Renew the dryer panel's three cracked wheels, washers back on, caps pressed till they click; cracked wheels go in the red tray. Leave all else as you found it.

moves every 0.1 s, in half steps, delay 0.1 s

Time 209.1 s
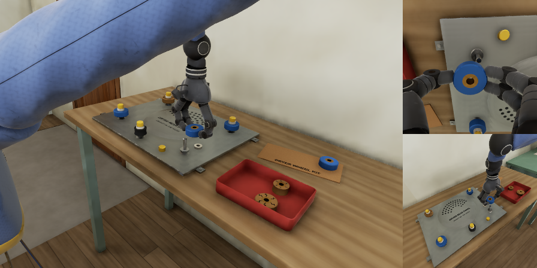C527 R498599446501600500434501575048t500463663i515533661m485535661e521482345

R484512499
hold
hold
hold
hold
hold
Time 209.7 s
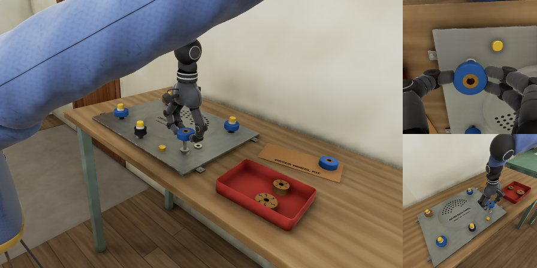C527 R494601445500600500434500575048t500463662i515533661m485535661e522483346

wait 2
R496498502
R493502502
R493504502
R494506500
R497508500
R499510499
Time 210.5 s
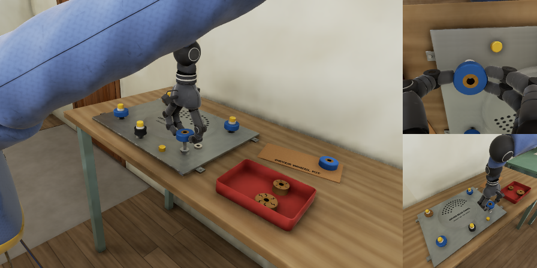C527 R493603446500600500434500575048t500463662i515533661m485535661e522483347

R499510499
R497508500
R497508500
R497508500
R497508500
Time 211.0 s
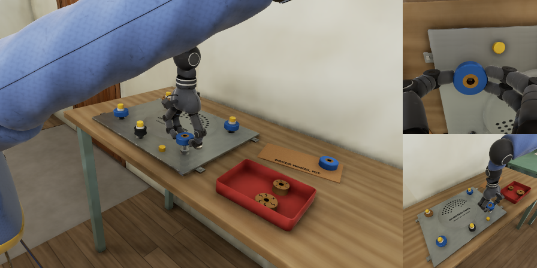C527 R493606445500600500434500575048t500463662i515534661m485535661e523485348

R497508500
R497508500
R497508500
R499508501
R499508501
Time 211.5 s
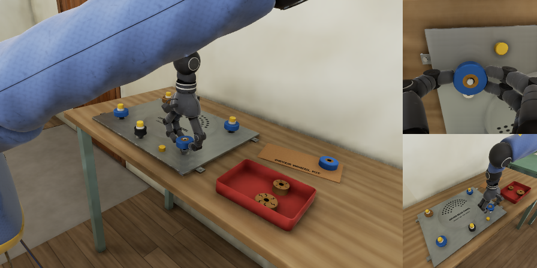C527 R493609445500600500434500575048t500463662i515534661m485535661e524487348

R497510500
R497510500e504506498
R497508500e503504500
Re503504497
hold
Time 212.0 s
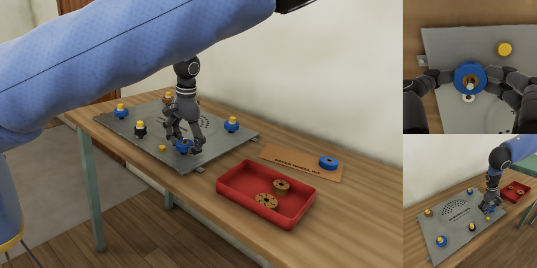C527 R493612445500600500434500575048t500463662i515534661m485535661e525488349

hold
hold
R499496501t500506498i500497500m500495499
R499492501t500501500i500499500m500499500
R497490500t500499501i500501502m500501502
